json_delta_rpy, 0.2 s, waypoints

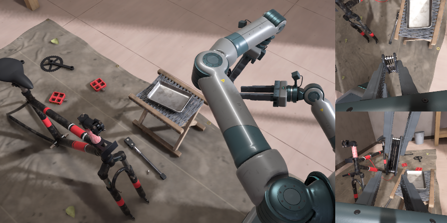R 625 141 574, 33 91 -26, 85 -40 -33, 45. L 666 185 626, -14 43 -89, 85 -40 -33, 28. Camera -166 537 1596, 58 -7 -81, -11 -99 1

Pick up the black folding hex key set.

{"right": {"position": {"x": 1.2, "y": 1.5, "z": -2.1}}, "left": {"position": {"x": 1.4, "y": 0.4, "z": -0.2}, "rotation": {"roll": -0.1, "pitch": -0.1, "yaw": -0.5}, "grip": 0.01}}
